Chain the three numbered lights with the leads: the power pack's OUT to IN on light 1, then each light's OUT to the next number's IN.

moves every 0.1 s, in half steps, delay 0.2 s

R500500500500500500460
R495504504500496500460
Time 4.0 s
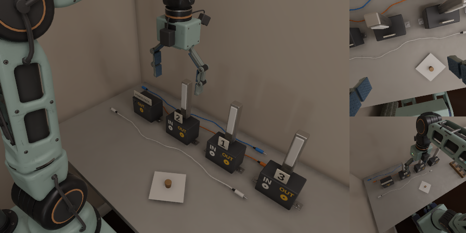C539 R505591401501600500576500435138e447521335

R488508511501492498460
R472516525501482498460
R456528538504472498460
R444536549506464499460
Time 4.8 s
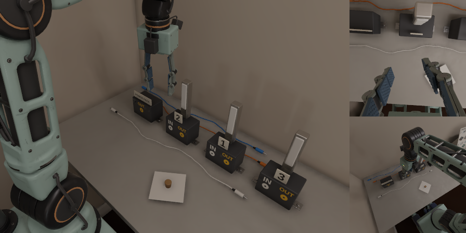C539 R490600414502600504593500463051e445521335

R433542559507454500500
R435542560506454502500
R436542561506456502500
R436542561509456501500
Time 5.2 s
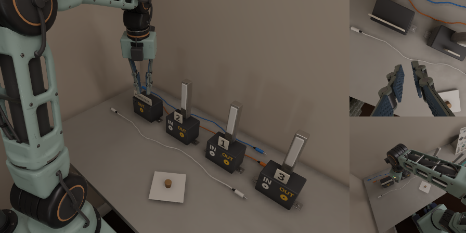C539 R476610428501600509600500498019e445521340

R436544561508456503500
R436546561508456503500
R435550563508456503500
R435548560507456504500
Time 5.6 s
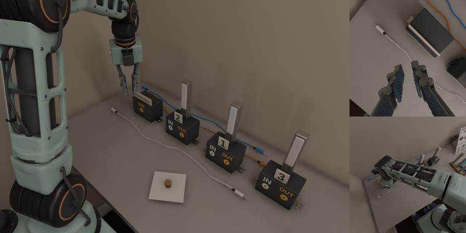C539 R461620442496599513595500532019e447524349

R437546559507456504500
R442554556507460504500
R448566550505464503500
R462570537503474502500
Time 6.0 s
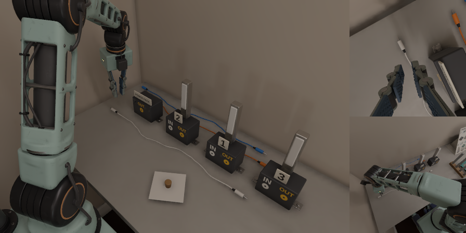C539 R447631455489598514579500561019e449529362

R477568521503488502500
R489552510503496502500
R497536505502498501500
R499520502
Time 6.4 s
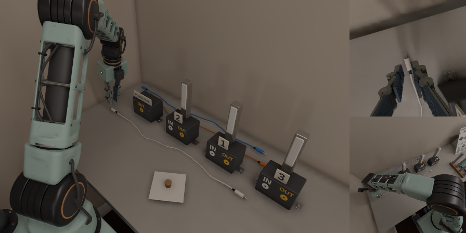C539 R440646462485598514568500573019e452536374

hold
hold
hold
hold
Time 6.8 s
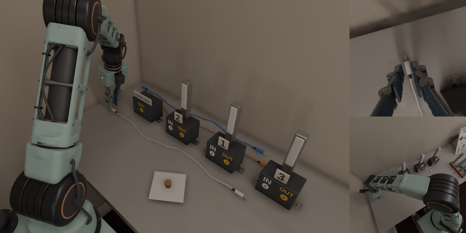C539 R439649462484598514567500574019e452537376

R501504498
R501512498
R501518498
R501522498
R501522498
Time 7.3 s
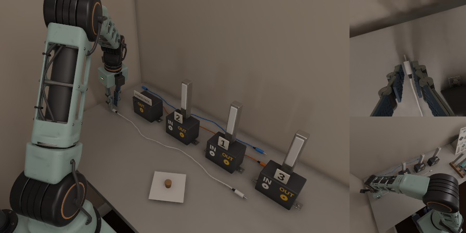C539 R440651462484598514567500574019e452537376

R500520500
R500516500
R500510500
R500504500
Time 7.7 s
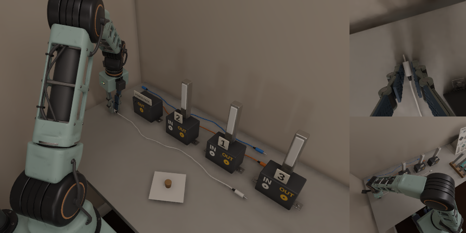C539 R440655462484598514567500574019e453539378

hold
hold
R500504500500500500482
hold
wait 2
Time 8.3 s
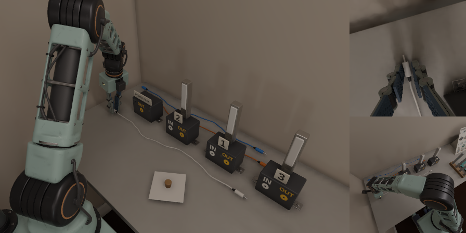C539 R440656462485598515568499574016e453539379

hold
hold
R498496499
R499484497
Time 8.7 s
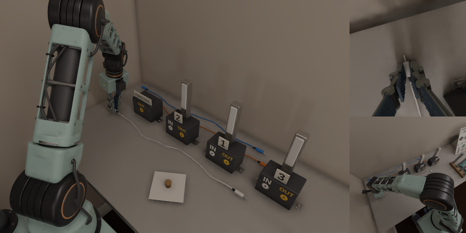C539 R440656462485598515568499574011e453539379

R502466497500506500500
R504450493500516500500
R508450484498528499500
R514468475498544499500
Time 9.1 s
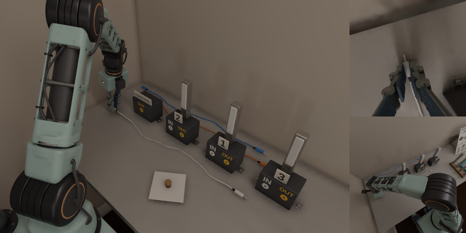C539 R440653462485598515569500573011e452538377

R519486472500556500500
R520500470500560500500
R522504469498562499500
R524502470498564499500
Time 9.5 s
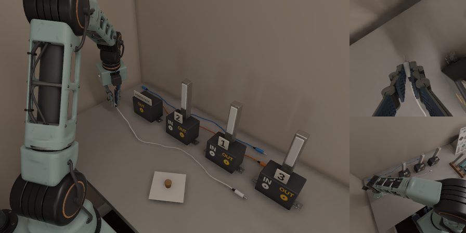C539 R443645457490598519588500548011e448532368

R524496470498564499500
R522492469498564499500
R522490466500564500500
R518492464500564500500
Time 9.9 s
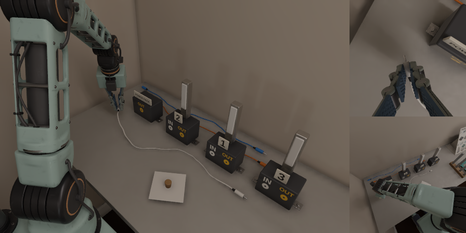C539 R448645450500598521600500502011e443528362

R520494465498562499500
R520498473498556499500
R524508485500548500500
R528516501500536500500
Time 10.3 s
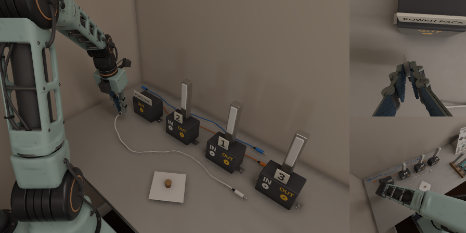C539 R452643443509598519590500455011e439526357

R527518510498520499500
R520514513500508500500
R511510509
hold
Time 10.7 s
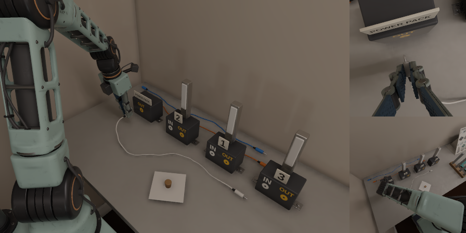C539 R458646442514598515574499433011e438527360

hold
hold
hold
R506500502
R514502504
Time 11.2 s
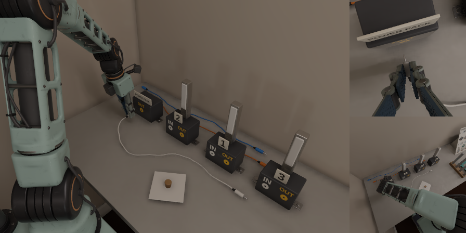C539 R459647443514598515574500432011e438528361

R517502506500502500500
R519502508
R514500507
R509500508
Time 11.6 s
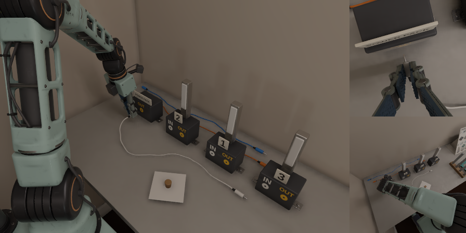C539 R462647444514598515573500432011e439528362

R508500510
R508500510
R507500507
R506500506
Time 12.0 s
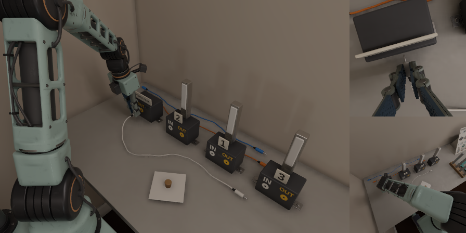C539 R464647446514598515573500432011e440529364

R506500506
hold
hold
hold
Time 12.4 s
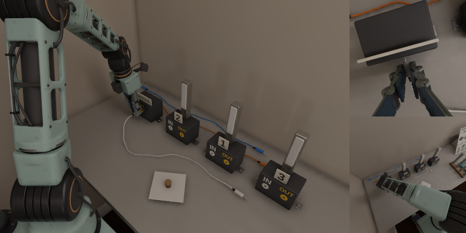C539 R465647447514598515573500432011e440529365

R506502506
R510500511
R513500513
R513500513
R515500517
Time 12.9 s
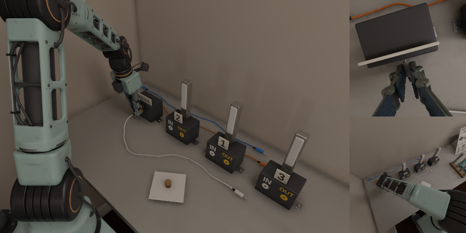C539 R466647447514598515573500432011e441530366

R519500519
hold
hold
R509500508
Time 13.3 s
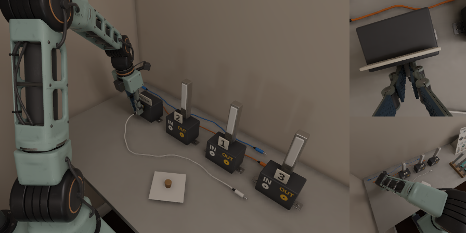C539 R467647449513598514573499432011e441531367

R504500505
R500500500
R498500496
R498500496
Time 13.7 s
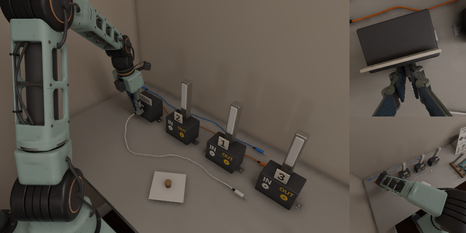C539 R467647448514598514573500432011e441530367

R498500496
hold
hold
R500500500500500500500
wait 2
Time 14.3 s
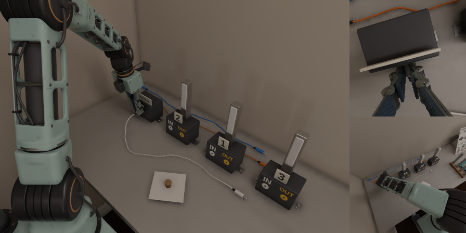C539 R467647448515598516573500432011e441530366

hold
R498500499500500500517
hold
hold
hold
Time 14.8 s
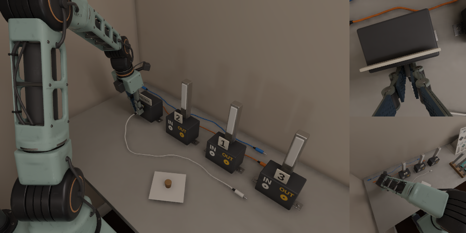C539 R467647448515598516573500432011e441530366

hold
hold
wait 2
R497486493
R494470487
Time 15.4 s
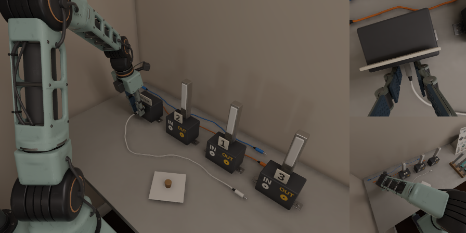C539 R467647448515598516573500432028e441530366

R499448473499506502500
R506436458497512501500
R527444441498522499500
R550462427500532500490
